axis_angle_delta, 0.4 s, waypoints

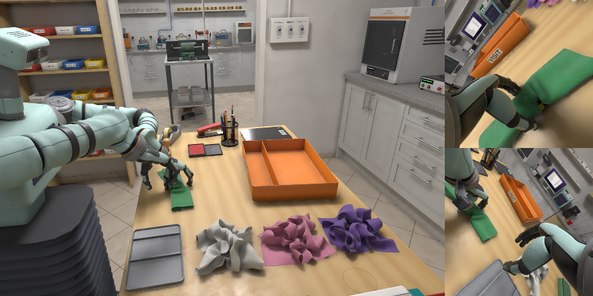R 468 -192 1051, 0 0 -100, 94 34 0, 44, tips 13 11 104, 18 68 106, 3 68 105. L 502 1 922, -3 -1 -100, -98 -19 3, 66, tips 12 0 105, 18 -81 105, 4 -77 105. Base. Camera 555 -868 1448, 11 90 -41, 99 -13 -3

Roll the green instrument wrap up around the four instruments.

right position: 0.0 0.0 0.0; gripper: 4.4; thumb: 0.0 0.0 0.0; index: 0.0 0.0 0.0; middle: 0.1 0.1 0.1
left position: 0.0 0.0 -0.1; rotation: 0.21 0.97 0.13 0.1; gripper: 6.7; thumb: 0.0 0.0 0.0; index: 0.0 0.2 0.0; middle: 0.0 -0.2 0.0
base: 0.0 0.0 0.0
